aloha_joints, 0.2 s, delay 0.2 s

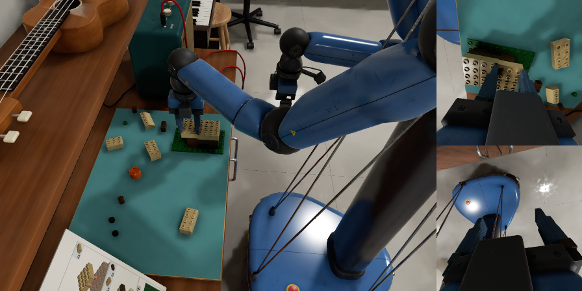R joints 0 -41 138 0 -97 0, 191 -215 808, 0 0 -100, 0 -100 0, 94. L joints -42 27 68 1 -96 133, 462 -129 789, -2 0 -100, 100 1 -2, 40. Torso joints 662. Base. Camera 331 558 1510, 4 -65 -76, -100 -8 1
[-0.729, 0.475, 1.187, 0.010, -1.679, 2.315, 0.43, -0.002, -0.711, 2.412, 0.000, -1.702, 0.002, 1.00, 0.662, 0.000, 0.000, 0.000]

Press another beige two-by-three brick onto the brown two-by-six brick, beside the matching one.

[-0.726, 0.483, 1.159, 0.013, -1.662, 2.312, 0.31, 0.002, -0.707, 2.410, 0.000, -1.705, -0.002, 1.00, 0.662, 0.000, 0.000, 0.000]
